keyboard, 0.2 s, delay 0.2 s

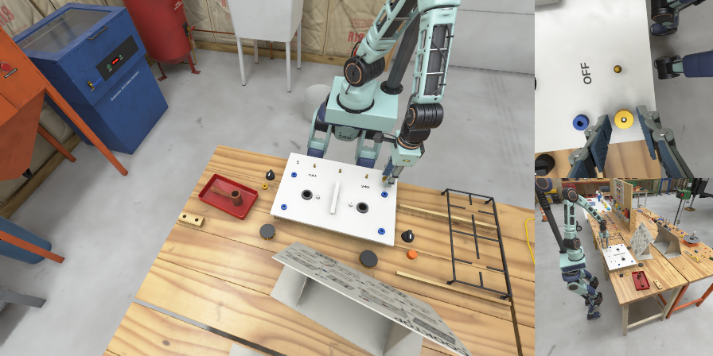R 372 769 512, -1 100 1, 17 0 98, 38. Base. Camera 1717, -5 82 56, 100 6 0

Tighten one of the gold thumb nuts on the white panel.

> q24
